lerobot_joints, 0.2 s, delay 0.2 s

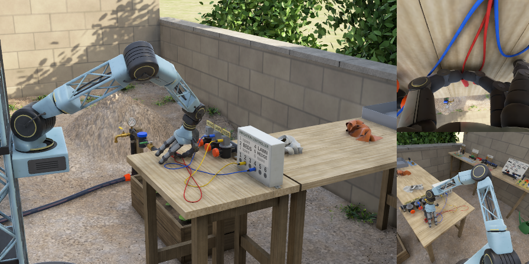R joints 28 58 49 99 -29 45 -157, 708 155 7, -13 32 -94, -99 -12 10, 0, tips 0 -14 157, 30 114 166, 0 9 161, -30 111 167. Torso joints 459. Camera 84 -1986 883, 30 90 -32, 95 -32 0
{"j1.pos": 28.0, "j2.pos": 57.7, "j3.pos": 48.8, "j4.pos": 99.3, "j5.pos": -29.1, "j6.pos": 45.1, "j7.pos": -157.5, "grip.pos": 0, "thumb_x.pos": 0.0, "thumb_y.pos": -13.9, "thumb_z.pos": 157.4, "index_x.pos": 30.3, "index_y.pos": 113.8, "index_z.pos": 165.7, "middle_x.pos": 0.0, "middle_y.pos": 8.6, "middle_z.pos": 161.2, "ring_x.pos": -30.3, "ring_y.pos": 111.1, "ring_z.pos": 167.2, "t1.pos": 458.6}

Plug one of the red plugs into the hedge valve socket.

{"j1.pos": 28.8, "j2.pos": 51.1, "j3.pos": 49.9, "j4.pos": 102.0, "j5.pos": -24.5, "j6.pos": 45.6, "j7.pos": -149.2, "grip.pos": 0, "thumb_x.pos": 0.0, "thumb_y.pos": -10.9, "thumb_z.pos": 156.1, "index_x.pos": 30.3, "index_y.pos": 100.2, "index_z.pos": 173.1, "middle_x.pos": 0.0, "middle_y.pos": 1.6, "middle_z.pos": 157.1, "ring_x.pos": -30.3, "ring_y.pos": 100.4, "ring_z.pos": 173.9, "t1.pos": 458.6}
